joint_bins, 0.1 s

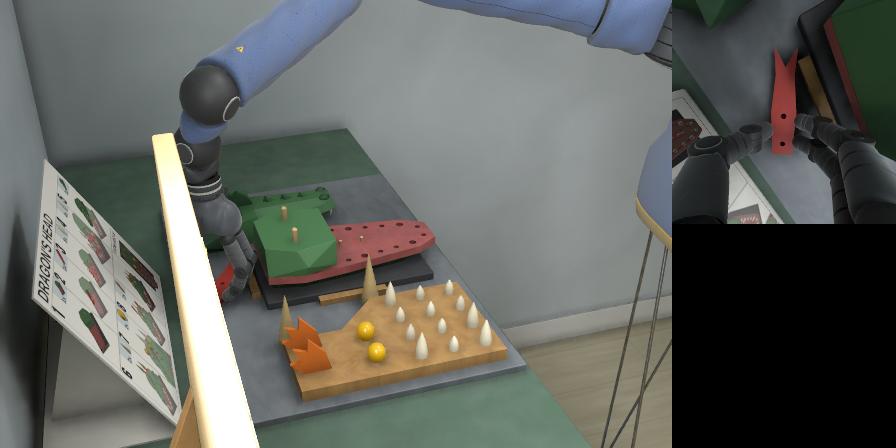R joints 106 16 -121 71 -70 24 -13, 937 -107 34, -2 1 -100, -92 38 3, 26, tips 0 -26 176, 15 23 177, -15 22 177. Torso joints 631. Base. Camera 870 1090 809, -10 -87 -49, -99 13 -3

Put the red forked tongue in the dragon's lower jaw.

129 128 128 128 127 128 128 18 128 128 128 128 128 128 128 128 128 128 128 128 128
